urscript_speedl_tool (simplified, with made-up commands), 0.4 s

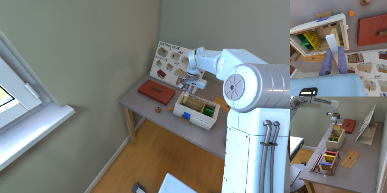R 237 462 500, 0 100 0, -84 0 54, 15. Base. Camera 640, 0 72 70, 100 0 0

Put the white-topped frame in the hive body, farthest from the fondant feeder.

speedl(in_tool([-0.001, -0.002, 0.048, 0.00, 0.00, 0.00]), a=5)
rq_move(222)
set_base([0.000, 0.000, 0.000])
